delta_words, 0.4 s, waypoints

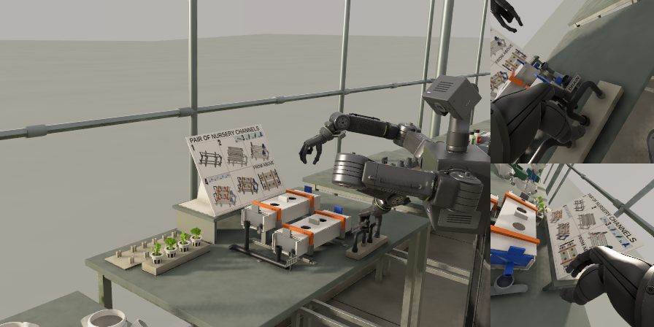R 270 489 2028, -13 99 -3, -98 -14 -17, 27, tips 12 19 104, 20 59 106, 6 60 106, -8 34 56, -18 33 50. L 454 664 1711, 0 100 -1, 50 0 -87, 30, tips 13 -18 104, 20 -60 105, 6 -61 105, -8 -34 55, -18 -33 50. Base. Camera 1545, 0 24 97, 100 -2 0

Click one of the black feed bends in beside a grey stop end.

R right 0 open 1t500500500i500500500m500499500r500500499l500500500 L right 1 down 15 tipaway 0 open 1t500500500i500500500m499500500r500500500l500500500 B500500500
